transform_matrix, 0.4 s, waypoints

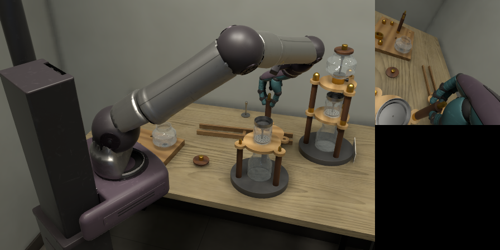R 587 -66 265, 1 2 -100, 12 99 3, 11, tips 14 32 124, 24 58 126, 6 60 125, -10 43 56, -22 42 50. Base. Camera -327 -701 848, 56 64 -52, 74 -68 -3
matrix: -0.993 0.122 0.009 0.587 0.122 0.992 0.024 -0.066 -0.006 0.025 -1.000 0.265; gripper: 0.011; thumb: 0.014 0.032 0.124; index: 0.024 0.058 0.126; middle: 0.006 0.060 0.125; ring: -0.010 0.043 0.056; little: -0.022 0.042 0.050
base: 0.000 0.000 0.000

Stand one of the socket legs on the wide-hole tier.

matrix: -0.993 0.122 0.009 0.587 0.122 0.992 0.024 -0.066 -0.006 0.025 -1.000 0.264; gripper: 0.014; thumb: 0.014 0.030 0.124; index: 0.024 0.060 0.126; middle: 0.006 0.062 0.125; ring: -0.011 0.043 0.056
